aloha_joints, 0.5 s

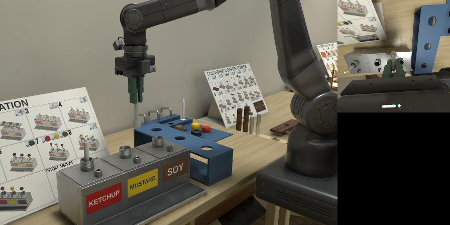R joints -47 31 76 0 73 49, 454 329 256, 0 0 -100, -3 -100 0, 11. Torso joints 438. Base. Camera -300 997 503, 66 -70 -28, -73 -69 1
[-0.825, 0.540, 1.329, -0.004, 1.273, 0.853, 0.10, 0.438, 0.000, 0.000, 0.000]

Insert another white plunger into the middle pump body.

[-1.001, 0.591, 1.255, 0.001, 1.294, 1.027, 0.07, 0.438, 0.000, 0.000, 0.000]
